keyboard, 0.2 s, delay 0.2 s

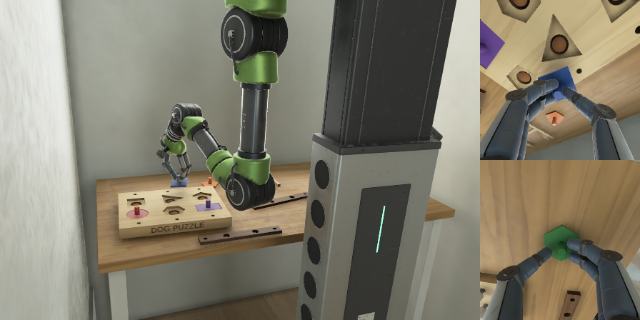R 612 531 1342, 0 100 0, 60 0 -80, 23, tips 0 -21 146, 12 19 146, -12 19 147. L -196 465 1234, 10 99 12, -88 3 48, 6, tips 0 12 145, 12 -11 147, -12 -11 146. Base. Camera 563, 1 31 95, 100 -4 0

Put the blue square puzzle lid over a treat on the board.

L> a37 f3 s26 q5 l1 x6
